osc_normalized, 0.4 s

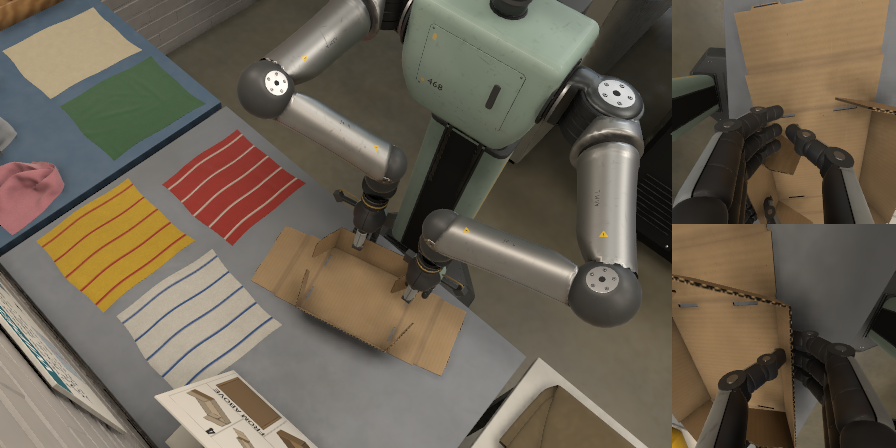R 329 -39 44, 20 5 -98, -95 -21 -21, 0, tips 0 -5 143, 23 10 146, 0 10 145, -23 10 145. L 354 134 62, 0 1 -100, 100 -2 0, 3, tips 0 11 145, 23 -10 147, 0 -10 147, -23 -9 147. Base. Camera 917 223 1202, -44 -25 -86, -61 78 8

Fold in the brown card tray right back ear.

[0.000, 0.000, 0.000, 0.000, 0.000, 0.000, 1.00, 0.000, 0.000, 0.000, 0.000, 0.000, 0.000, 0.000, 0.000, 0.000, 0.000, 0.000, 0.000, -0.004, -0.126, -0.029, 0.000, 0.004, -0.324, 0.95, 0.000, 0.000, 0.000, 0.000, 0.000, 0.000, 0.000, 0.000, 0.000, 0.000, 0.000, 0.000, 0.000, 0.000, 0.000]
